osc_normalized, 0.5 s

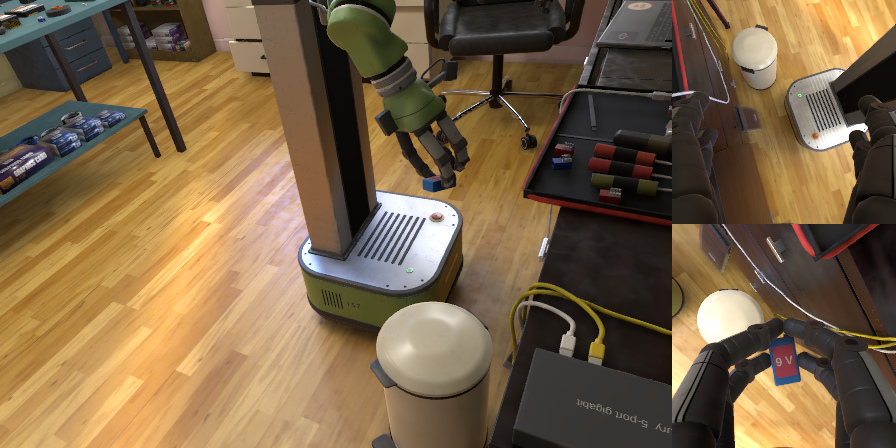R 365 -466 838, 42 6 -91, 75 -58 31, 0, tips 18 -7 146, 18 7 145, -18 19 146, -18 -20 146. L 348 38 938, -25 -55 -80, -94 35 5, 126, tips 18 74 147, 18 -74 147, -18 -74 147, -18 74 147. Camera 562 -1091 1262, -44 66 -61, 88 44 -15

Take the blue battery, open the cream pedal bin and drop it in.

[-0.455, -0.257, -0.523, -0.295, -0.068, -0.066, 1.00, 0.000, 0.000, 0.000, 0.000, 0.000, 0.000, 0.000, 0.000, 0.000, 0.000, 0.000, 0.000, 0.000, 0.000, 0.000, 0.000, 0.000, 0.000, -1.00, 0.000, 0.000, 0.000, 0.000, 0.000, 0.000, 0.000, 0.000, 0.000, 0.000, 0.000, 0.000]
